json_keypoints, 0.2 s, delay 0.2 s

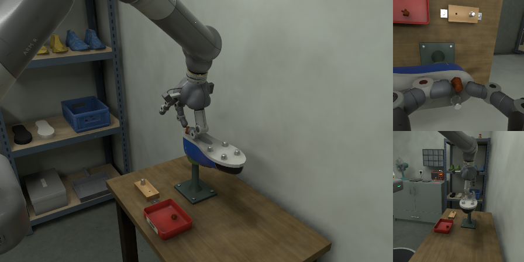R 650 112 231, 1 26 -97, 5 96 26, 20, tips 0 -23 158, 30 112 167, 0 20 160, -30 111 167. Camera 128 -649 644, 54 73 -41, 81 -59 0
{"arm": {"points": [649.2, 81.1, 346.9, 649.4, 93.0, 225.9, 651.4, 131.4, 236.2], "thumb": [0.0, -23.0, 157.8], "index": [30.3, 111.5, 167.2], "middle": [0.0, 20.1, 159.8], "ring": [-30.3, 110.8, 167.3]}}

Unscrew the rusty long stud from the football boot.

{"arm": {"points": [630.0, 89.8, 347.4, 638.9, 98.8, 226.5, 664.4, 125.9, 236.5], "thumb": [0.0, -22.4, 157.7], "index": [30.3, 123.5, 158.0], "middle": [0.0, 20.6, 159.7], "ring": [-30.3, 123.4, 157.8]}}
